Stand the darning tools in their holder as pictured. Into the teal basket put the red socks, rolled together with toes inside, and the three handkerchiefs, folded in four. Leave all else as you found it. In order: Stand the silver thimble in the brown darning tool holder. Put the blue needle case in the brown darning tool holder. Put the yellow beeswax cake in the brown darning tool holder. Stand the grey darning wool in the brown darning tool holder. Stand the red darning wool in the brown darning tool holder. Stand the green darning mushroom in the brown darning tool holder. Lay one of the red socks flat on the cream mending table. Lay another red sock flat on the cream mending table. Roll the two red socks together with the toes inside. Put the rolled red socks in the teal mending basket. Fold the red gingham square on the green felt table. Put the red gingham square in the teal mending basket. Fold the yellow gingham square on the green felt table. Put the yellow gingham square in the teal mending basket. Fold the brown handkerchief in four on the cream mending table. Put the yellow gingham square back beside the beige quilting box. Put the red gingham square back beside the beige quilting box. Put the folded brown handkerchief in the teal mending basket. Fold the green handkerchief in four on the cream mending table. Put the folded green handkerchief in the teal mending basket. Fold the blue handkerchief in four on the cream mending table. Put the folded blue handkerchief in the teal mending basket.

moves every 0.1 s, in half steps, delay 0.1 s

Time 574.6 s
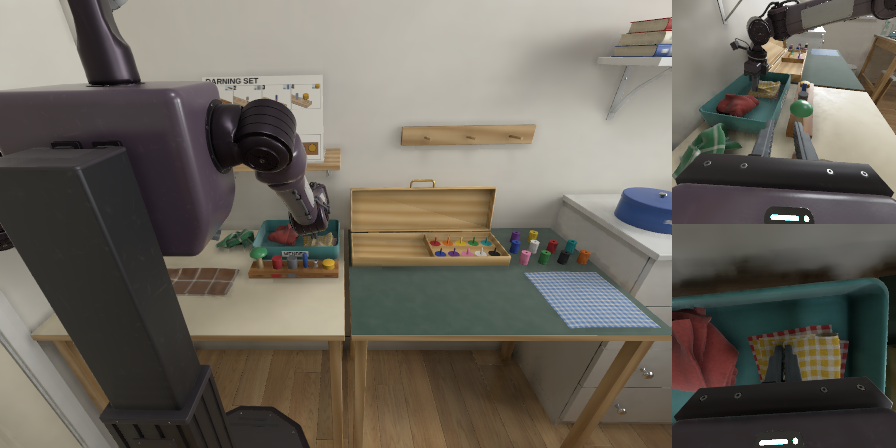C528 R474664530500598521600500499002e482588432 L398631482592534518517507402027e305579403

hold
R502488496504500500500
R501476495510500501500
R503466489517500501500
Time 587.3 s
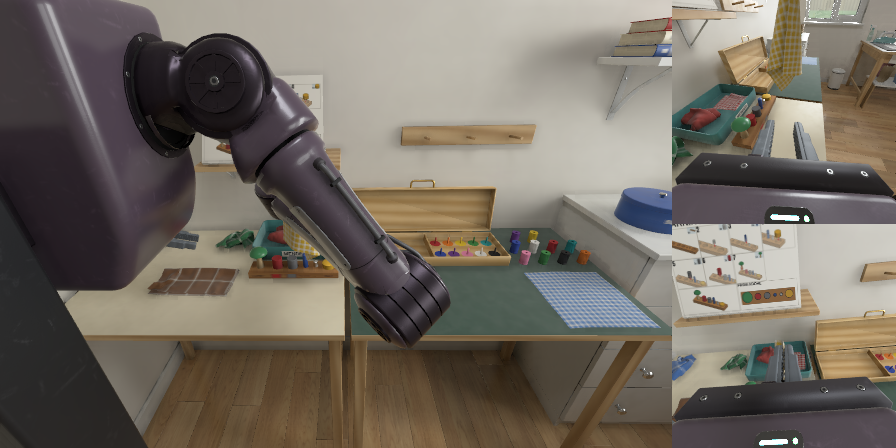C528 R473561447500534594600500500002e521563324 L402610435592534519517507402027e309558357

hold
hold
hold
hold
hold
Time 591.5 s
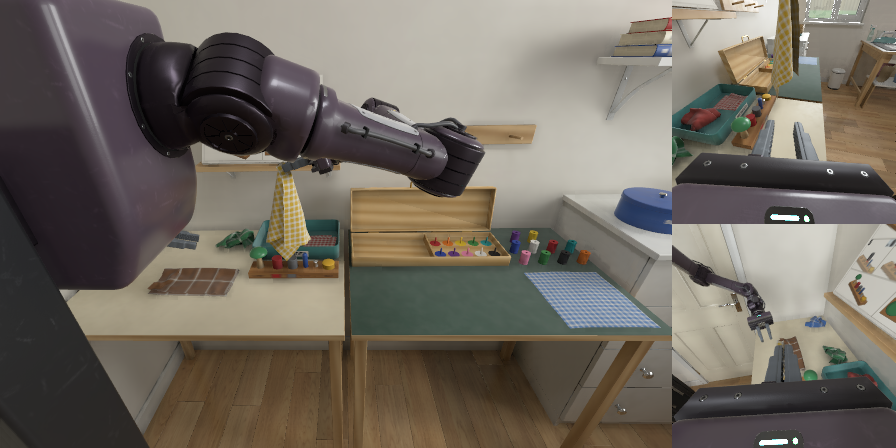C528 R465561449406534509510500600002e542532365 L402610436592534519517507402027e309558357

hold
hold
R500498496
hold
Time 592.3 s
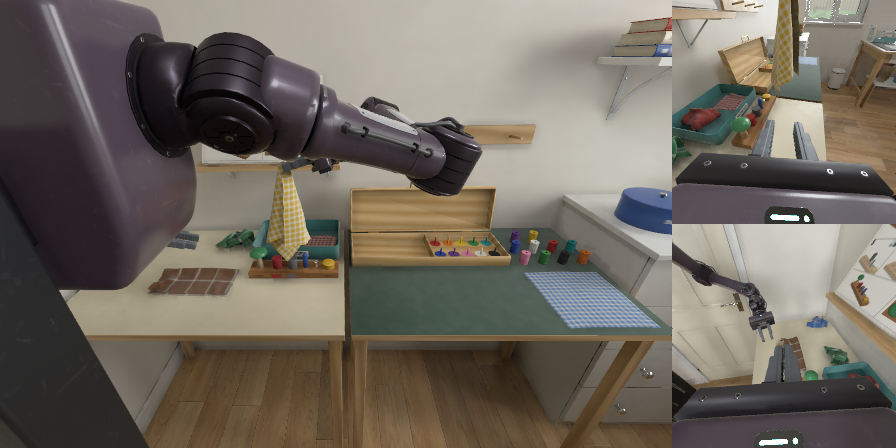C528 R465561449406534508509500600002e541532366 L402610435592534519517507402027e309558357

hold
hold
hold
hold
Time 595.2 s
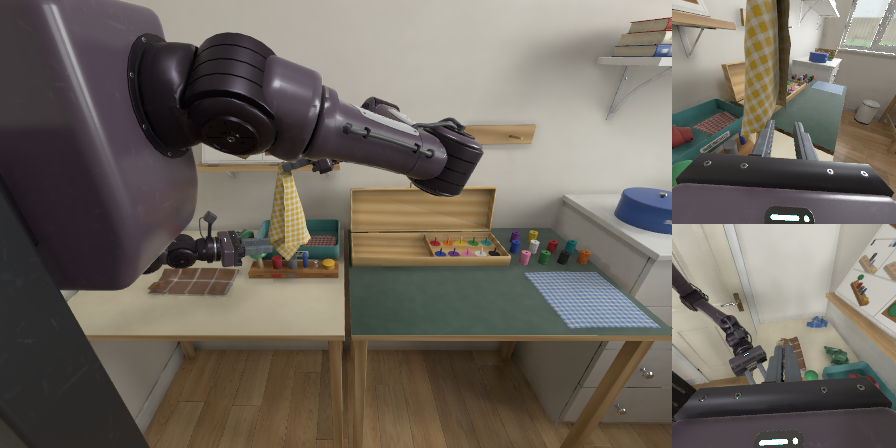C528 R466561449406534508509500600002e541532366 L454611432587521544545500411027e342579348

hold
hold
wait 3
L495498499
hold
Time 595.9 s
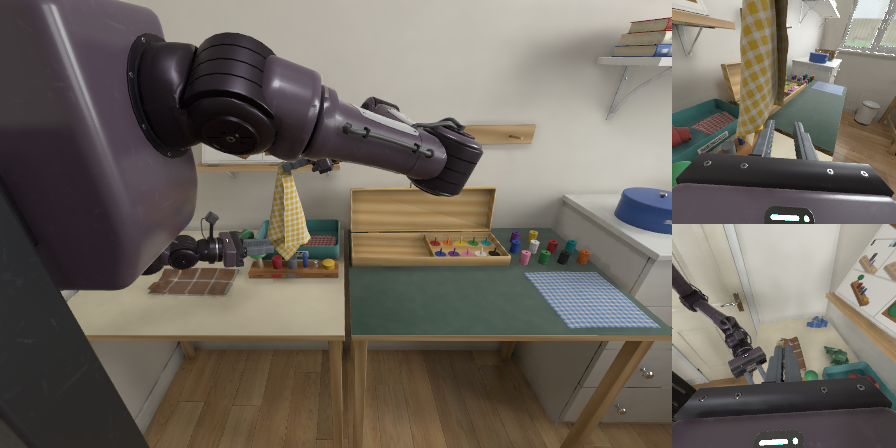C528 R465561449406534508509500600002e541532366 L455611432587521545546500411027e343579348

hold
hold
L516506507500500500489
L533512517
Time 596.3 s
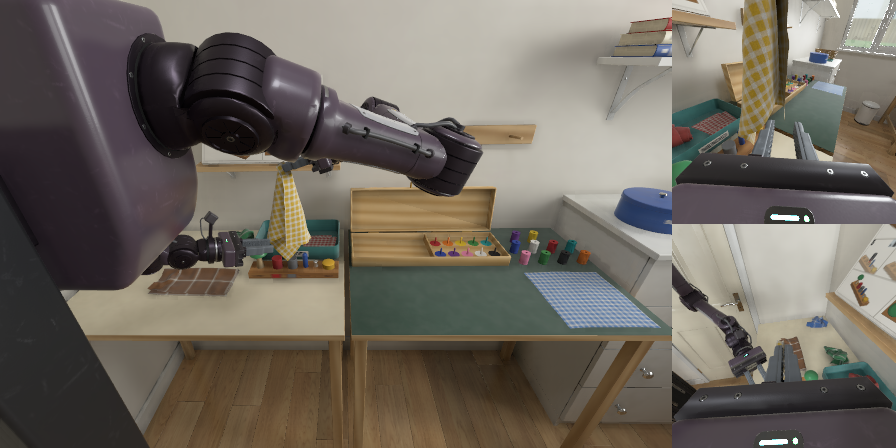C528 R465561449406534508509500600002e541532366 L454611432587521545546500411027e342579348

L541512522
L540510521
L536508518
L531506514
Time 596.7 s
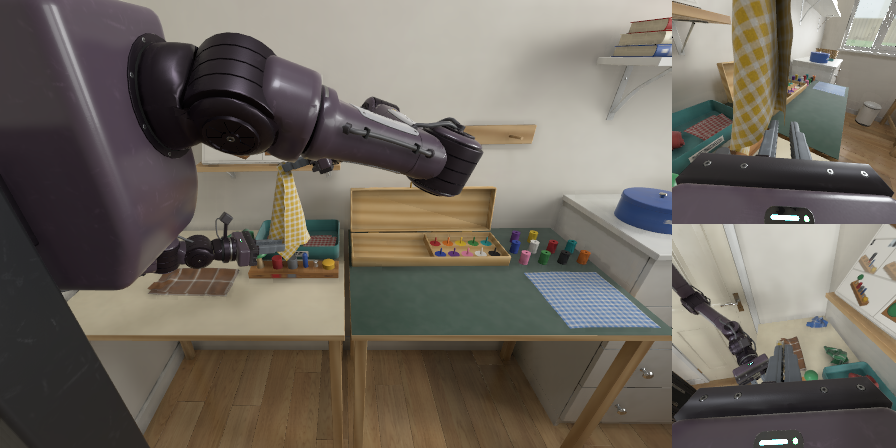C528 R466561449406534508509500600002e541532366 L463614437587521544546500411016e350580353

L522504510
L516502507
L508500502
hold
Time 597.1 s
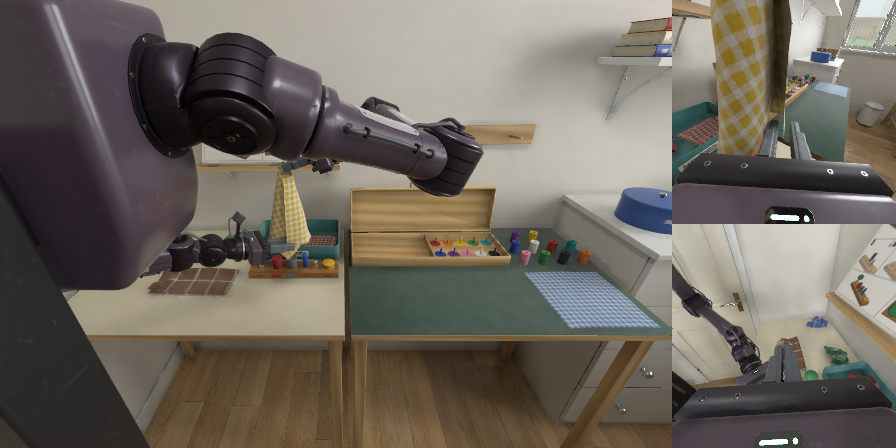C528 R465561449406534508509500600002e541532366 L469615440587521545546500411016e356581357

hold
hold
hold
hold
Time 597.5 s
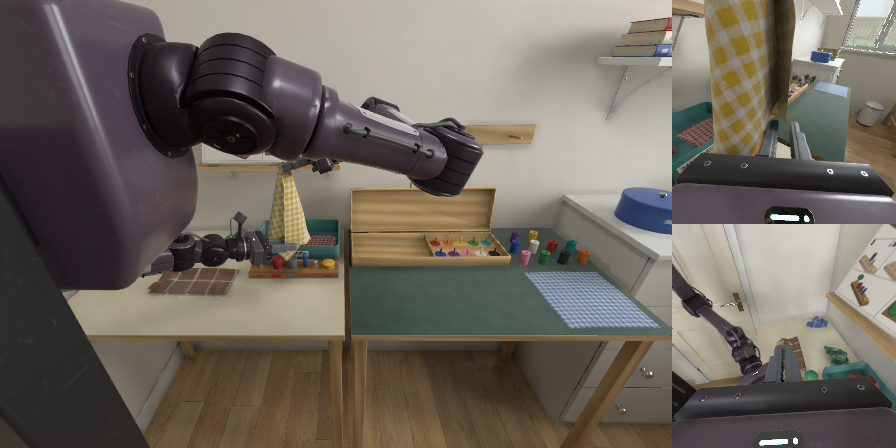C528 R465561449406534508509500600002e541532366 L470615440587521545546500411016e356581357

hold
hold
hold
hold
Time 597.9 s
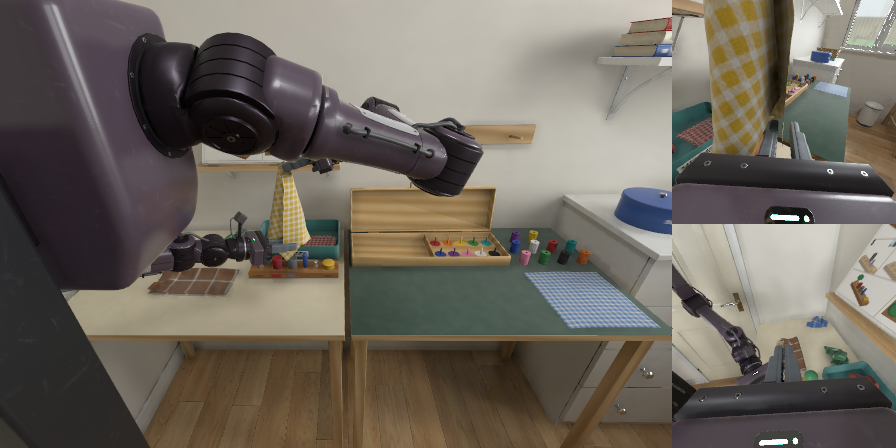C528 R466561449406534508509500600002e541532366 L470615440587521545546500411016e356581357

hold
hold
hold
hold
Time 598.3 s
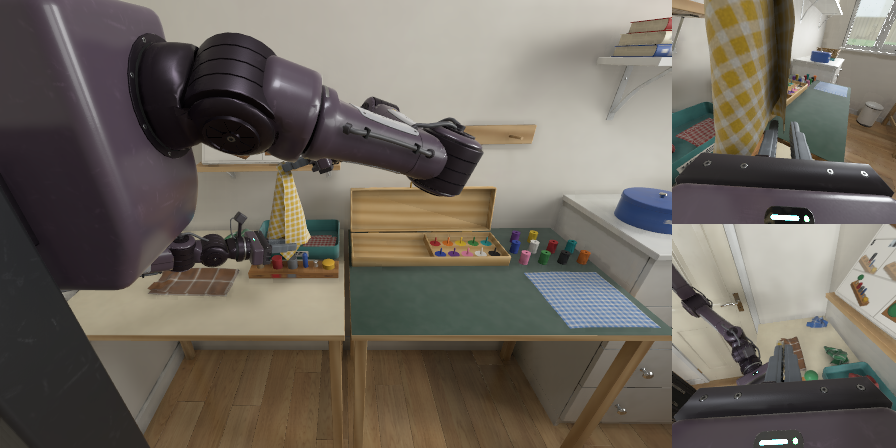C528 R465561449406534508509500600002e541532366 L470615440587521545546500411016e356581357

hold
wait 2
L497498499500500500484
hold
hold
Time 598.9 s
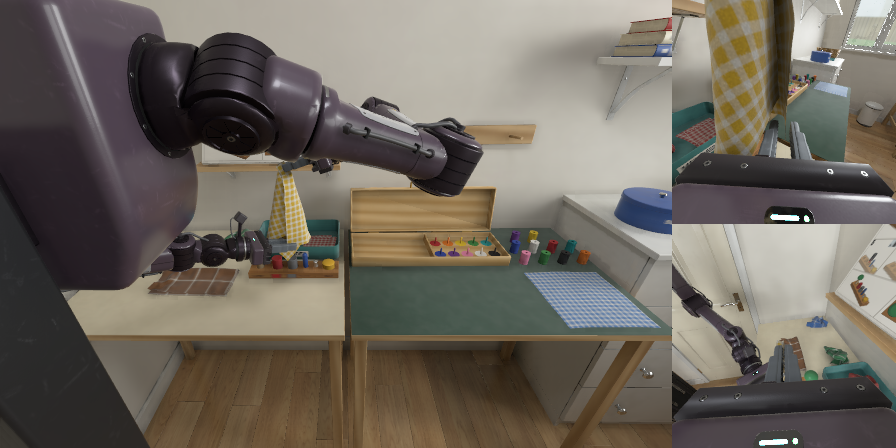C528 R465561449406534508509500600002e541532366 L469615440587521545546500411016e356581357

hold
hold
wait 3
R498502497501516497500
R498502497500530496500 L499496498
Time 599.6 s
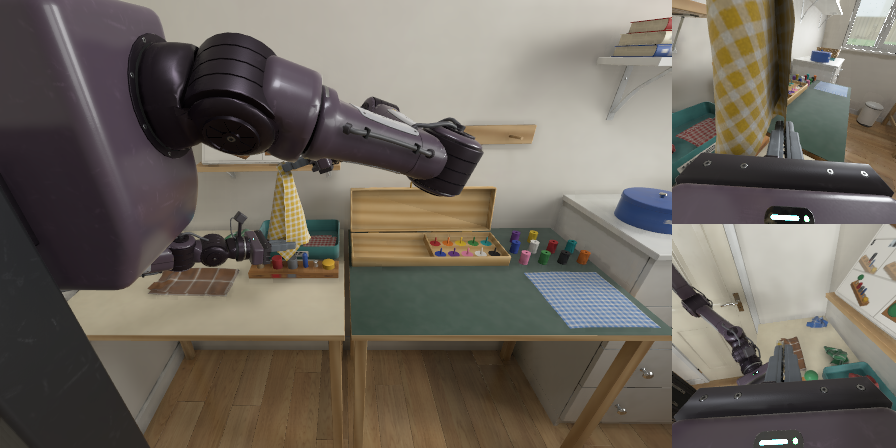C528 R465561449406534508509500600002e541532366 L469615440587521545546500411002e356581357

R498500492499534498500 L498494497
R499500494499536498500 L498492497
R498502497499536498500 L493496500501500502500
R497502499501536497500 L488498500500500504500
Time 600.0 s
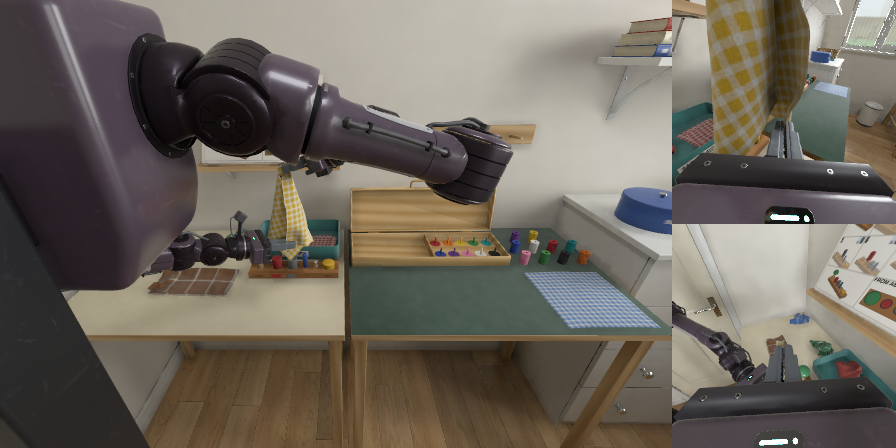C528 R466562449411536527529501596002e546529352 L470615440587521544546500411002e356581357

R498504501501536497500 L482498501500500507500
R499504498499534498500 L479498501500500507500
R498504497499534498500 L477498500501500509500
R497504495499534498500e500496477 L476498498502502511500
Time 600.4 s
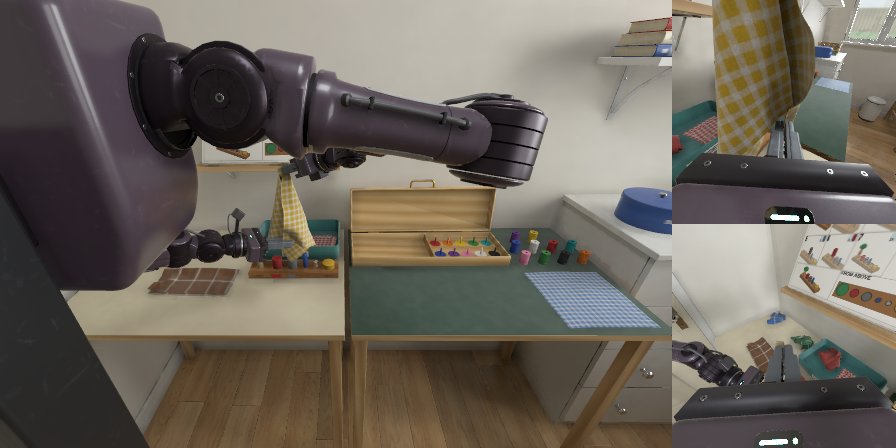C528 R466563449424538552557500582002e549520344 L467614440586525544545502411002e354580357

R499506494499534498500 L472500500500502512500
R502508496498534497500 L470500501500502512500
R501508497496534498500 L469500499501502513500
R501508497494534497500 L468498500502500515500
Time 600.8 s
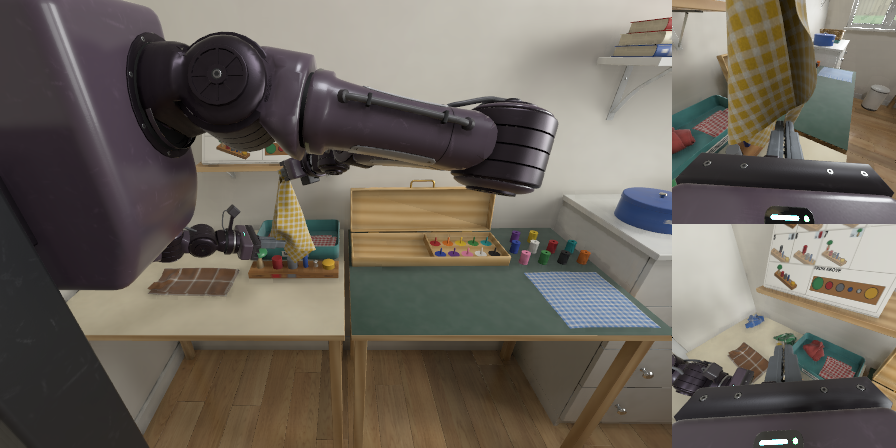C528 R466565449440540569576500565002e548522339 L461615441584533543544506410002e349580357

R501510497494534497500 L466498501500500516500
R501510497494536497500 L466498501500502516500
R498510497494536497500 L464498502501502518500
R498510497494534497500 L463498501501502518500
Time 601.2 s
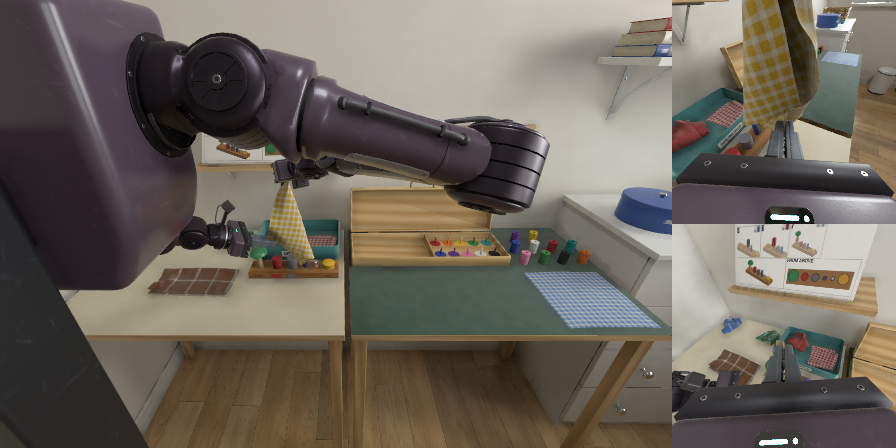C528 R466567449461544581590501543002e547528338 L454615441580542543542511410002e344578358

R498512497494534497500 L462498499501502518500
R499514498494534497500e463576512 L462496502501502518500
R496514498494534497500e460570519 L462494502500502519500
R496514498494534497500e462560534 L460494503500502519500
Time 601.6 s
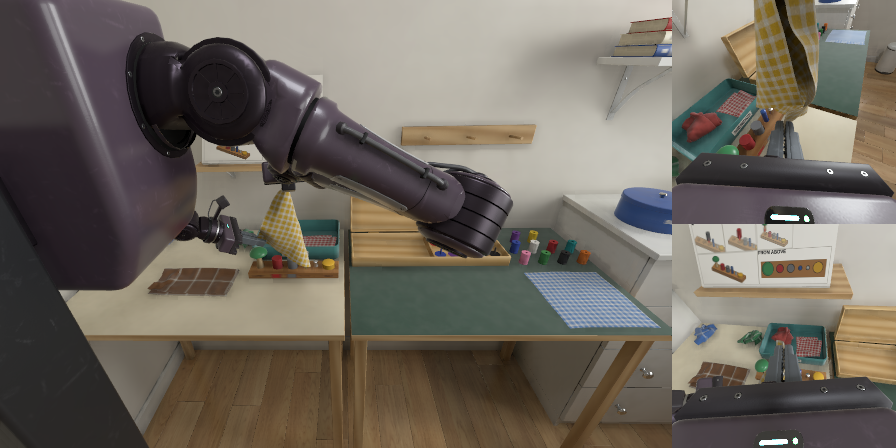C528 R466570449484549586598501518002e540543339 L446614442574553542539518410002e339577360

R496516498491534501500e475536559 L460496503501502521500
R496518498487532505500e486510587 L460496503501502521500
R496520498485532506500e491490598 L463492503502502520500
R497522495486530508500e489482595 L463494503501502521500
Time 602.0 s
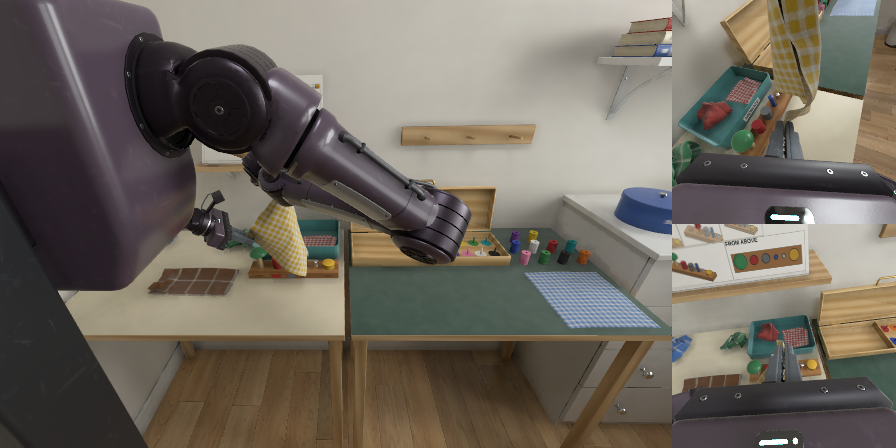C528 R466574449504555583600502493002e535551352 L438613443566563542535523409002e334574362

R494520494486530508500e483484577 L464492502501502521500
R494520494484532509500e477498563 L463490501501502521500
R492520495484532509500e467514550 L463490501501502521500
R490520494486530511500e463522540 L463490503501502521500
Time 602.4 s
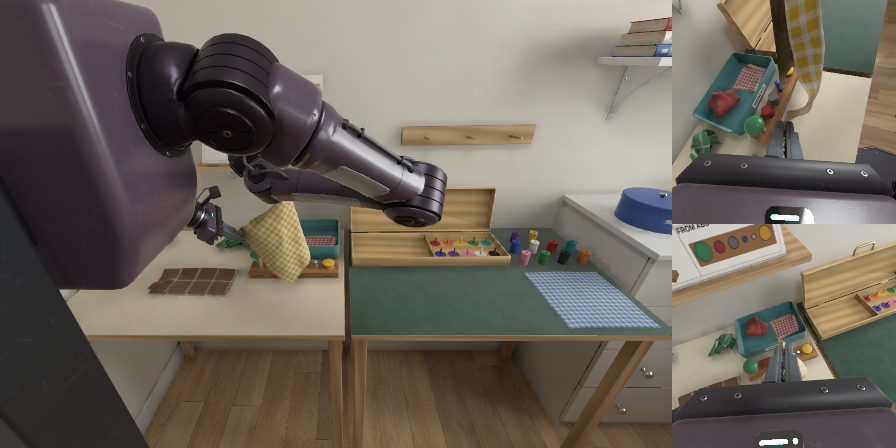C528 R465579449519565573595507469002e532547369 L430612444556572541529529409002e331572366

R491520496488528512500e464524530 L464490502501502521500
R491522496489528513500e466526520 L467488503501502521500
R492522495491528517500 L469488502501502521500
R492522495495528519500 L469488502500502519500
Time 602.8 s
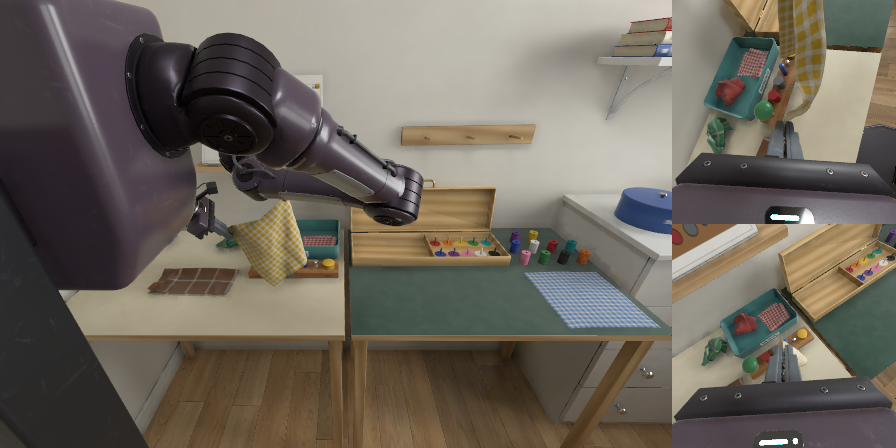C528 R464584449528574561585511448002e525551376 L422610445544580541523534409002e330570370

R492522495498528520500 L470490501500502519500
R491522496499528522500 L472488503501502518500
R491522496499528522500 L474488504501502518500
R491520496499526522500 L474488504500502519500
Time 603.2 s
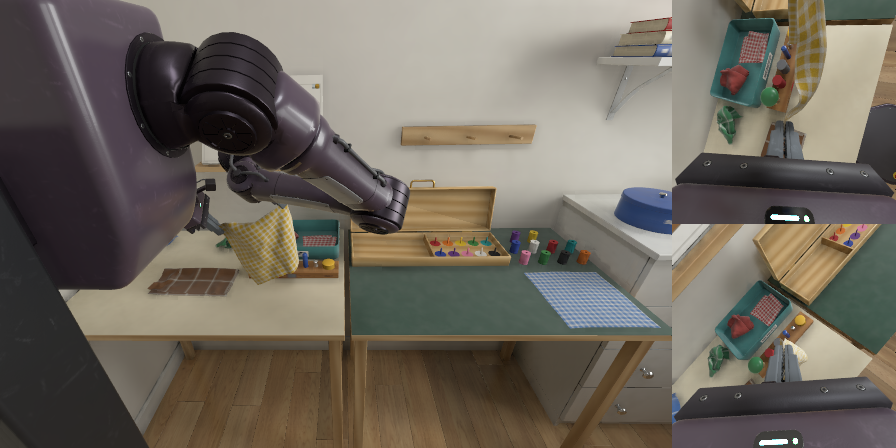C528 R462589449528580553569521431002e520556377 L415607446533585540517537409002e332569374

R491520496499526522500 L476490503500502519500
R491520496499526522500 L478488502500502516500
R492518495500526523500 L479488501499502514500e511488531
R492518495500526523500 L480488502501502513500e501476541
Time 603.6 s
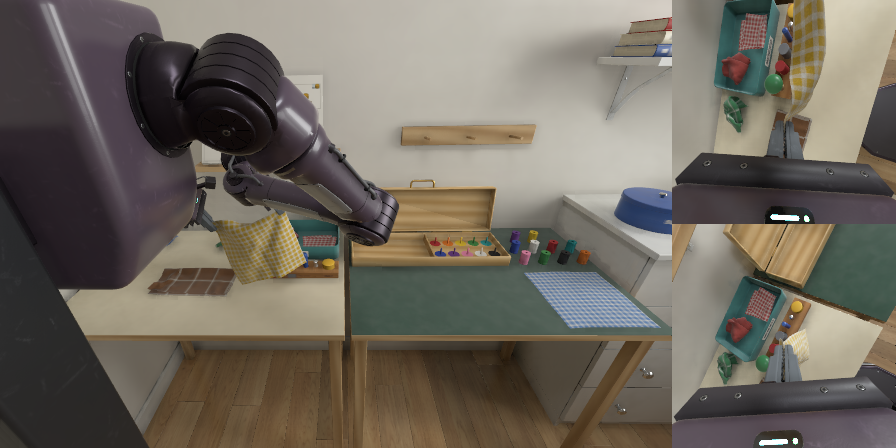C528 R460594448524585547550530419002e515561375 L410605447523589540511539408002e335568379

R491518496500526523500 L488486503501502513500e480450561
R492516498502526522500 L482488501501502513500e465422574
R492514498503524524500 L479492501500500512500e467420566
R492512495503524524500 L481494500499500510500e480436549
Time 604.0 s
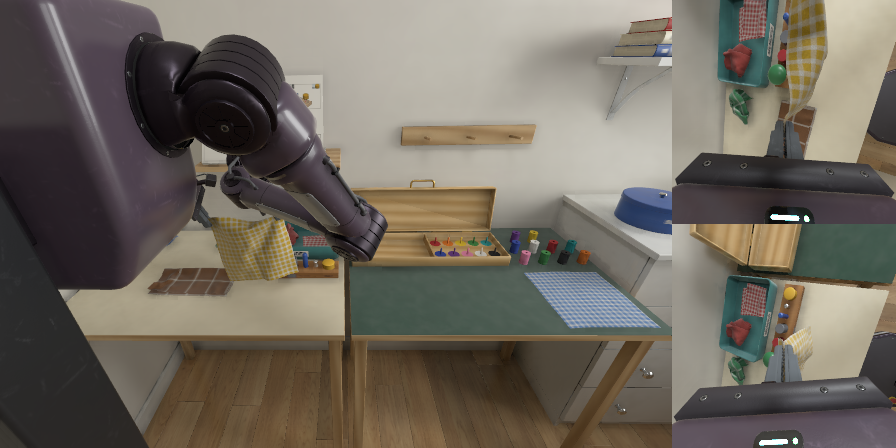C528 R459598448517589542526537411002e509567371 L407602448514590541505541409002e331557391

R495510496502526522500 L486490499499502510500e492448537
R496510498502524522500 L487492498501502509500e497456530
R498506497500516516500 L493496500500500504500e498472520
Le500490507
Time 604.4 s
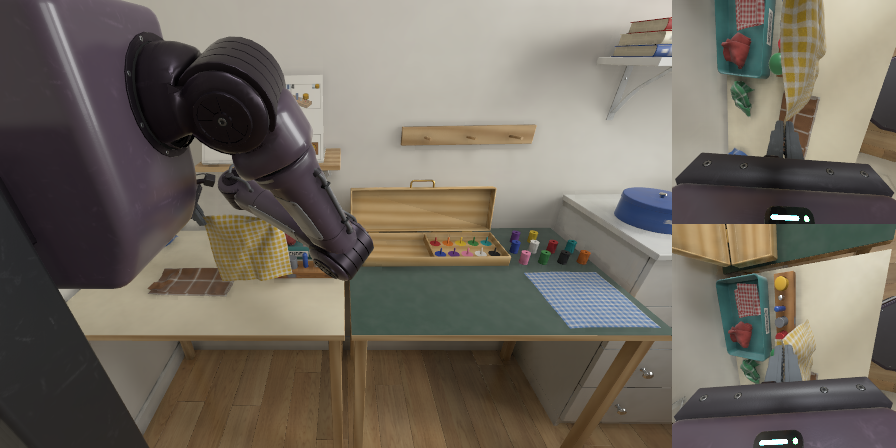C528 R457601448509591541502541409002e502573365 L403601448507591541502541409002e328545399

L499496498
hold
hold
hold
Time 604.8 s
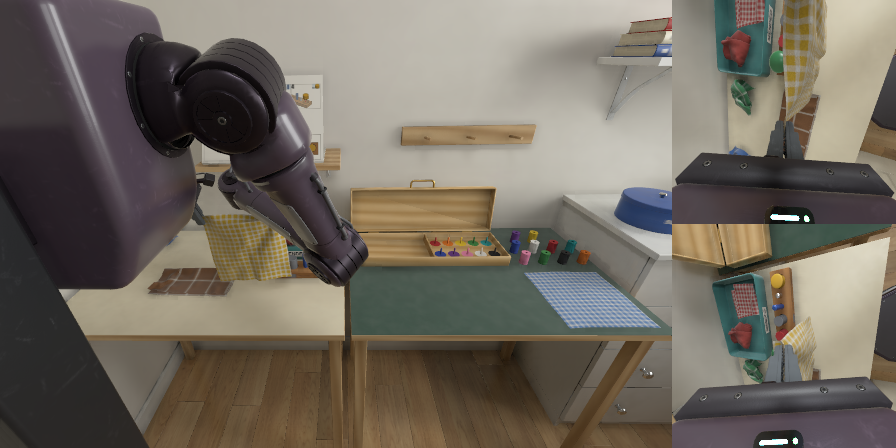C528 R457601448507591540499541409002e501574365 L402601449507591541502541409002e327544400

hold
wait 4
B500498500
B500494500
B500488500
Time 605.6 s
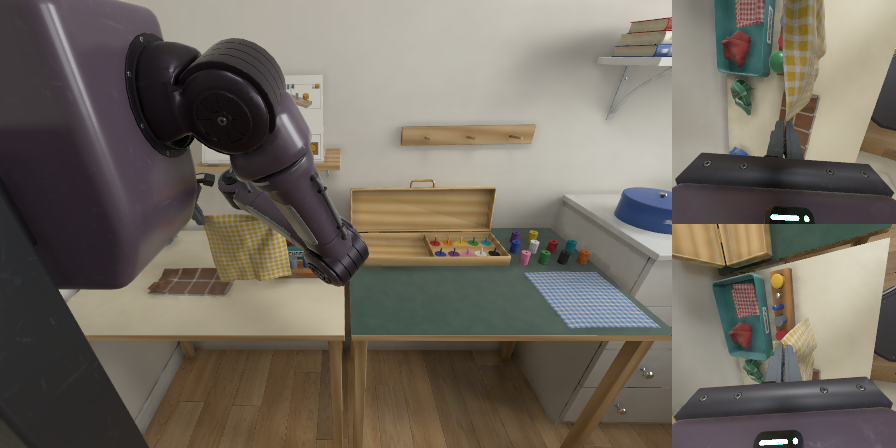C528 R457601448507591540499541409002e501574365 L403601448507591541502541409002e328544400

B500483500
B500479500
B500474500
B500469500
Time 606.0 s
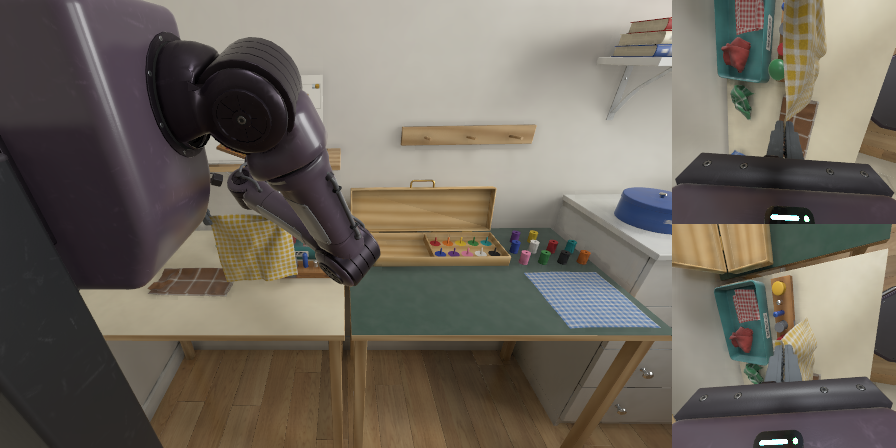C528 R464601448508591540499541409002e508574364 L409601448507591541502541409002e334544400

B500465500
B500462500
B500458500
B499454500
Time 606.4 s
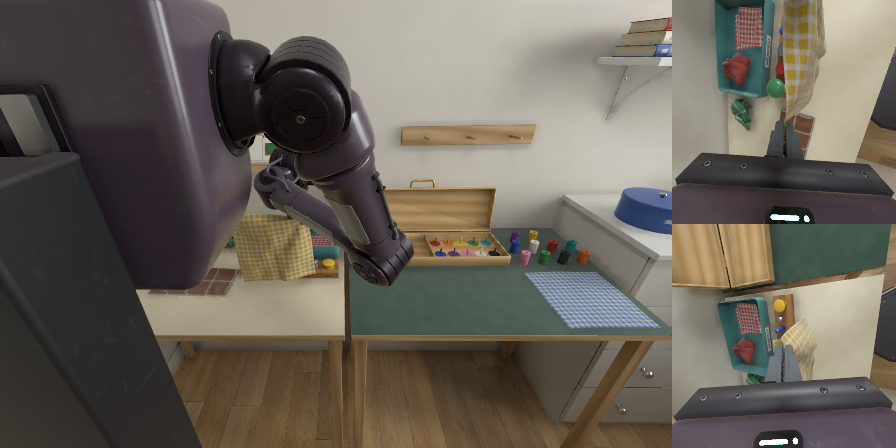C528 R479601448507591540499541409002e523574364 L424601448507591541502541409002e349544400

B499450500
B500447500
B500444500
B500441500
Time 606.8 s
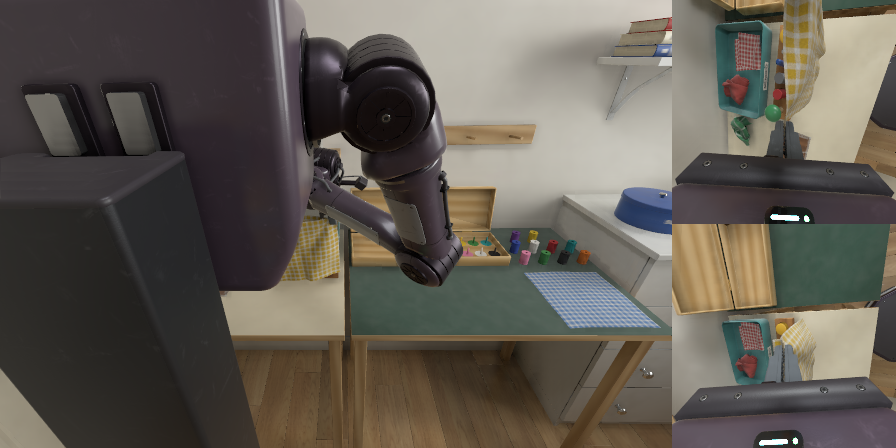C528 R500601447508591541499541409002e544574364 L446601447507591541502541409002e371544399

B500439501
B500437501
B500436500
B500435500
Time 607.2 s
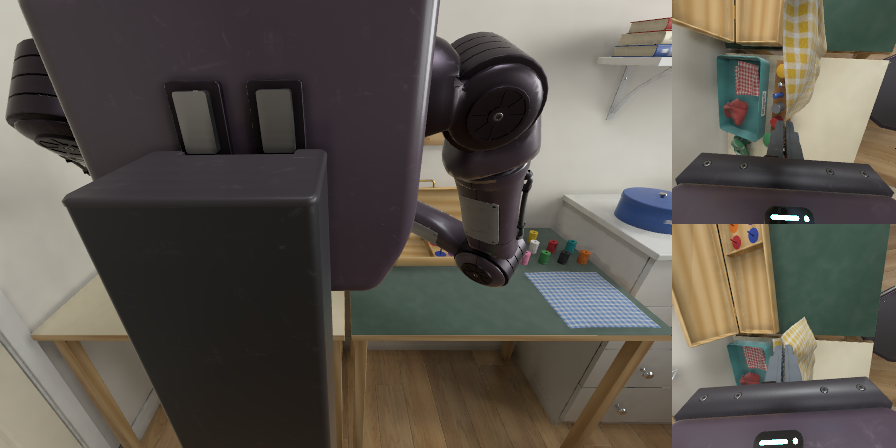C528 R527601447507591540499541409002e571574363 L472601447507591541502541409002e397544398

B499433500
B499433500
B500433500
B500433500
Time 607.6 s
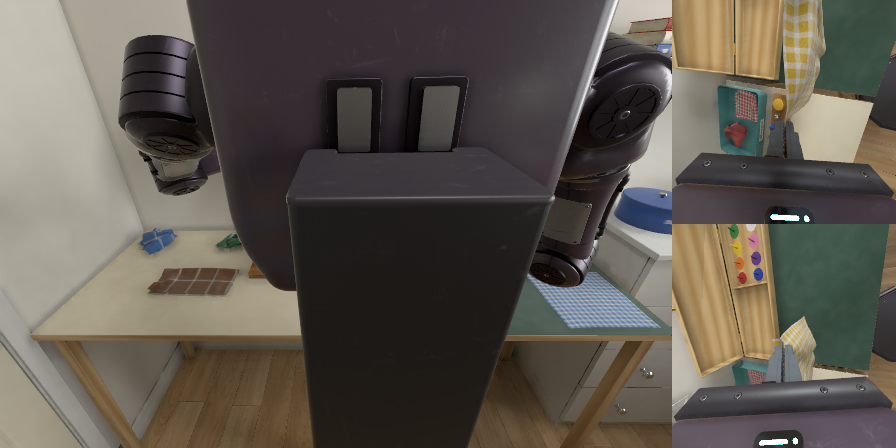C528 R556601446507591540499541409002e600574363 L502601446507591541502541409002e427544398

B500433500
B500434500
B500436500
B500438500
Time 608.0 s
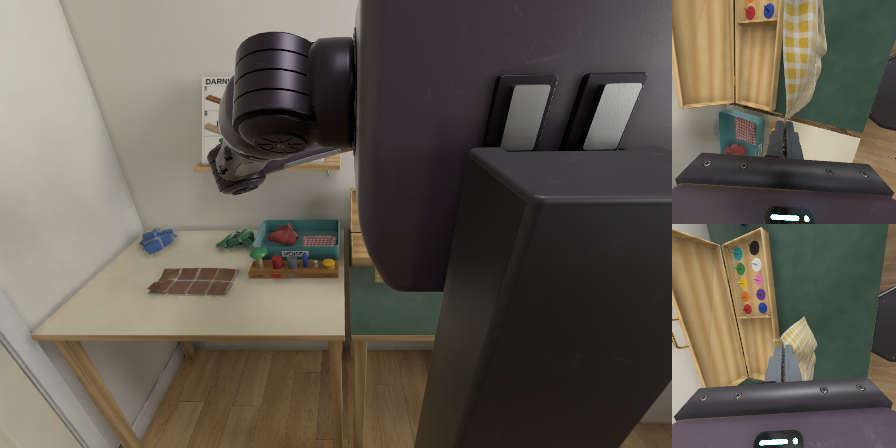C528 R586601445507591540499541409002e630574362 L531601446507591541502541409002e456544397

B500440500
B500442500
B500444500
B500447501
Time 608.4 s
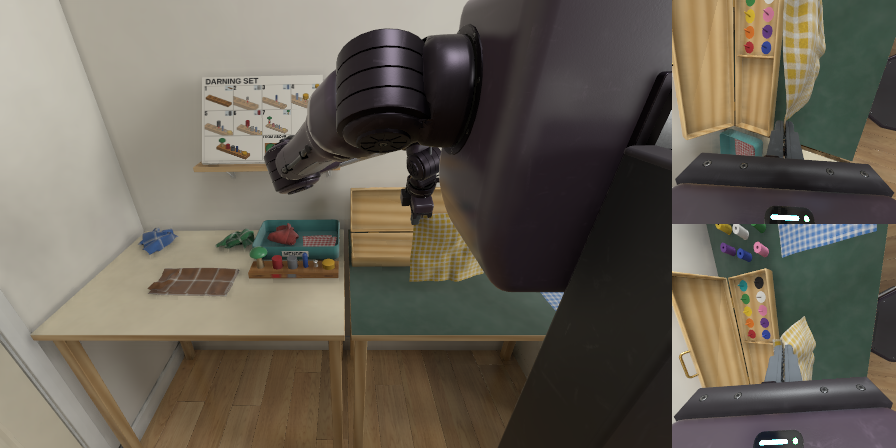C528 R613601445507591541499541409002e656574362 L558601445507591541502541409002e483544397

B499450501
B499454500
B500458500
B500461500
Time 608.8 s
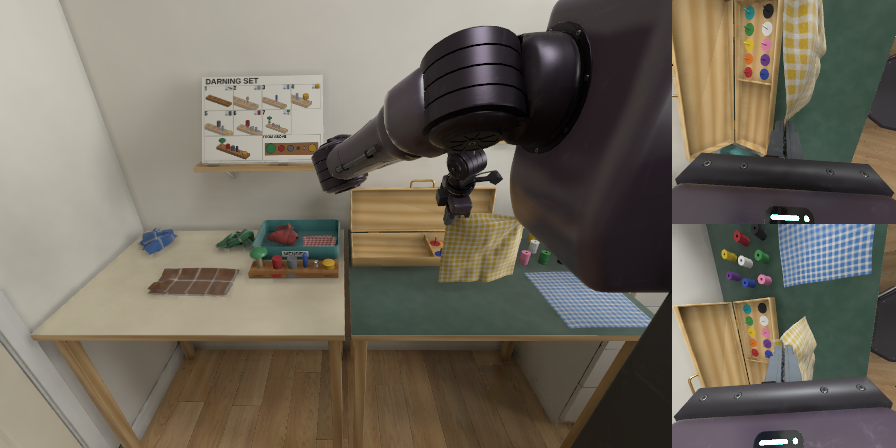C528 R635601444507591540499541409002e679574361 L580601445507591541502541409002e505544396

L497500499500500500500 B500465500
B500470500
B500475500
B500479500
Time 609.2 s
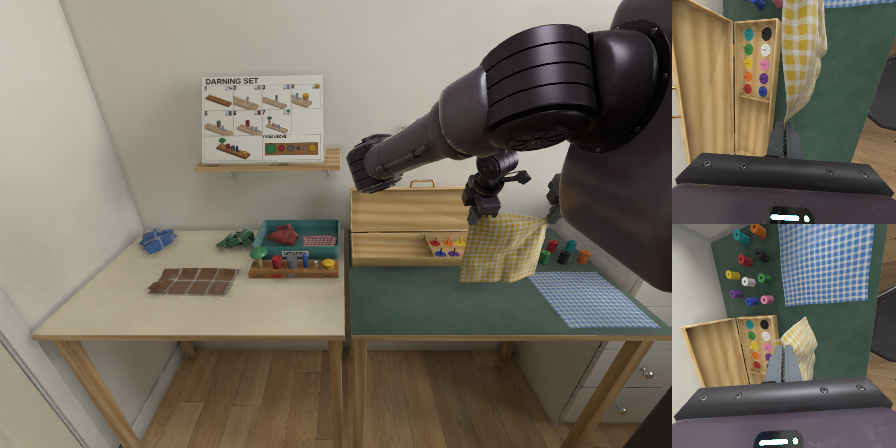C528 R651601444507591540499541409002e694574361 L596601445507591541502541409002e521544396

B500484500
B500489500
R496498498 B500494500
hold
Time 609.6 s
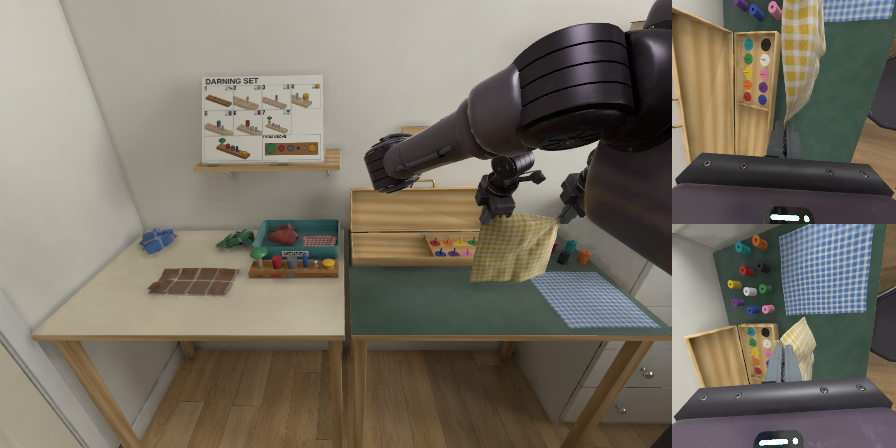C528 R658601444507591541499541409002e701574361 L603601444507591541502541409002e528544396

hold
hold
hold
hold
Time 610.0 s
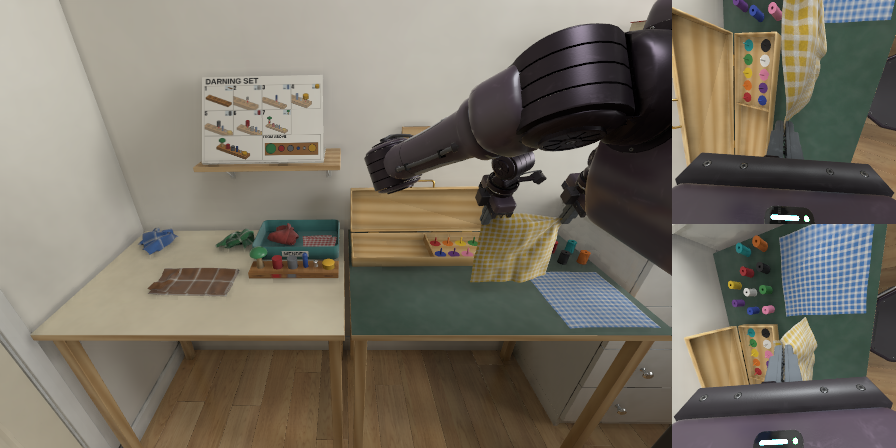C528 R658601444507591540499541409002e702574361 L603601444507591541502541409002e529544396

hold
hold
hold
hold
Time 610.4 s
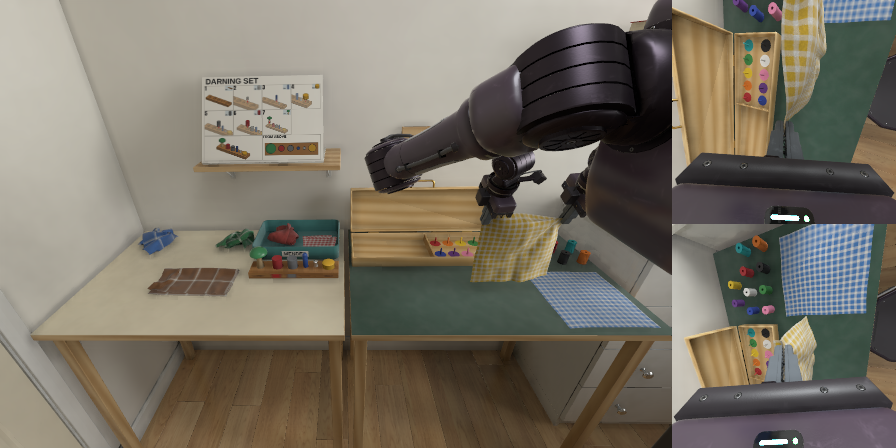C528 R658601444507591541499541409002e702574361 L604601444507591541502541409002e529544396

hold
hold
R499500491 L499498491
R496502481498500501500 L497500483498500501500e493488504
R492504470496500500500e506502487 L493502472496502500500e487478505
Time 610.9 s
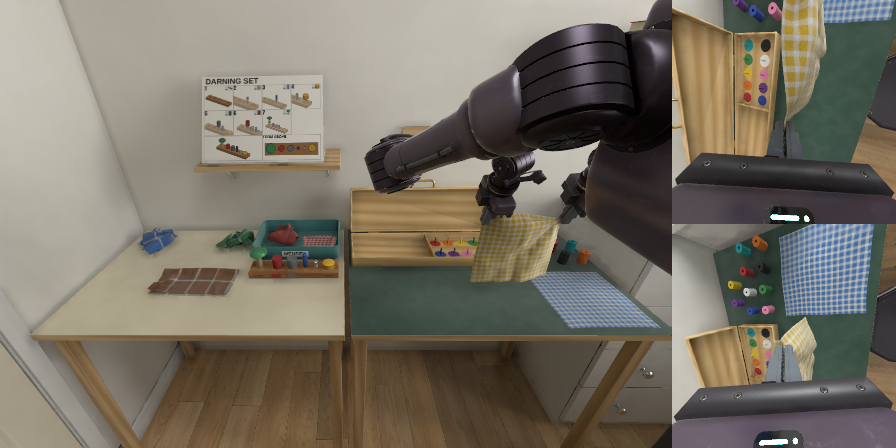C528 R658601444507591540499541409002e702574361 L603601444507591541502541409002e528544396

R490508459494502501500 L489502462493502500500e484476505
R488512449494502501500 L486502453493502500500e482476501
R485512444492500502500 L485502446491502501500e480474502
R484514437489500502500 L484504442491502501500e480468502
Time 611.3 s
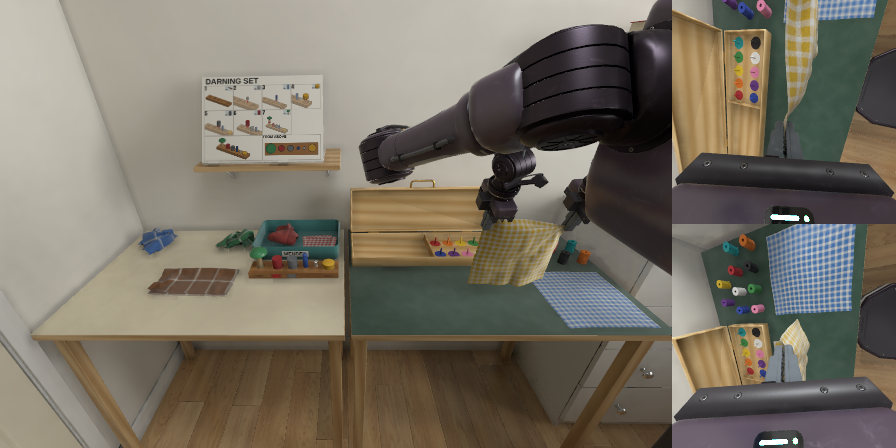C528 R656603436507593537498537407002e706573358 L601602437507593537501537407002e525539396

R482516434489500502500 L484504437489504502500e479464503
R481516432489502502500 L483504436488504500500e480462502
R483516431489502502500 L483506436488502500500e480462502
R483514436491500501500 L485504439491502501500e485466502
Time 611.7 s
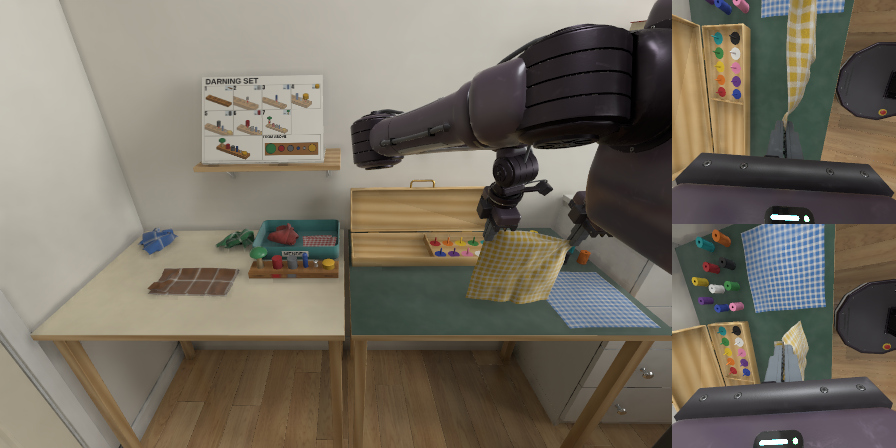C528 R652607422506595529497530405002e712570356 L598603423508595530499530405002e520532397

R483512440491500501500 L485504444491502501500e487472501
R487512447492502502500 L487504450491502501500e488476500
R490510455492502502500 L490502459493502500500e491476501
R492506467 L492500470496502500500e497478502
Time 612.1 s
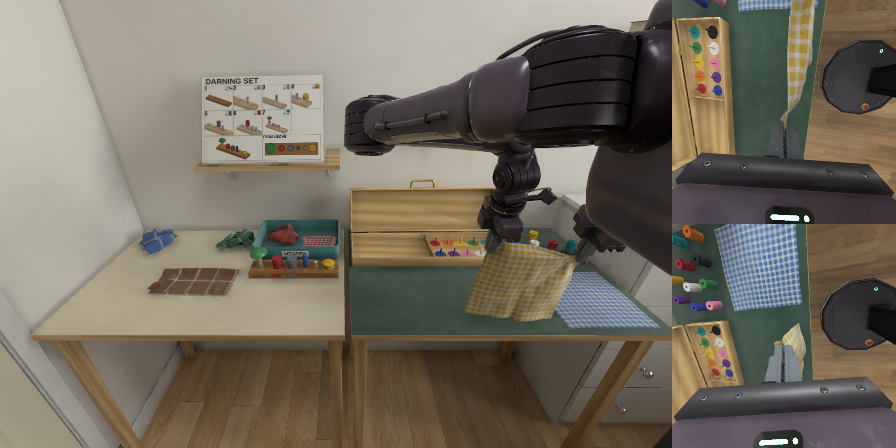C528 R649610409505597523496524403002e715569355 L594604411508597523498524403002e517525397

R495504480 L495500480496502500500e501486502
R497500490498500501500 L498500489
hold
hold
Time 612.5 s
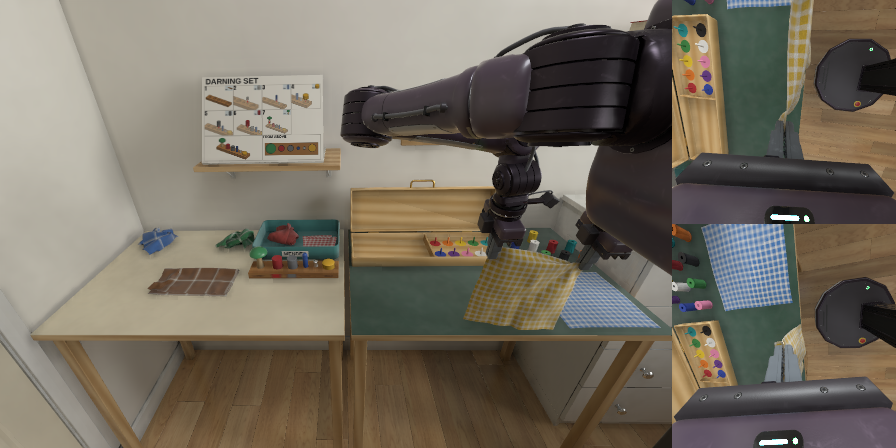C528 R647611404505598521496521402002e716568354 L593605407508598520497520402002e516522397

R501500497
hold
hold
L503498498
